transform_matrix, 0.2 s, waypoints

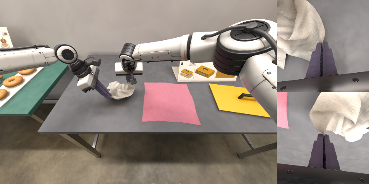R 624 59 88, 46 10 -88, -11 99 5, 2. L 495 159 88, 3 -37 -93, -100 -9 0, 2. Base. Head 0 48. Camera 148 0 503, 67 0 -74, 0 -100 0
right matrix: -0.882 -0.114 0.456 0.624 -0.077 0.992 0.099 0.059 -0.464 0.052 -0.884 0.088; gripper: 0.002
left matrix: 0.086 -0.996 0.033 0.495 -0.924 -0.092 -0.371 0.159 0.373 0.002 -0.928 0.088; gripper: 0.002
base: 0.000 0.000 0.000
head: 0.001 0.836

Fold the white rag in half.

right matrix: -0.906 0.045 0.421 0.597 0.077 0.995 0.059 0.058 -0.417 0.085 -0.905 0.110; gripper: 0.000
left matrix: 0.084 -0.996 0.016 0.478 -0.937 -0.085 -0.338 0.173 0.339 0.013 -0.941 0.110; gripper: 0.000
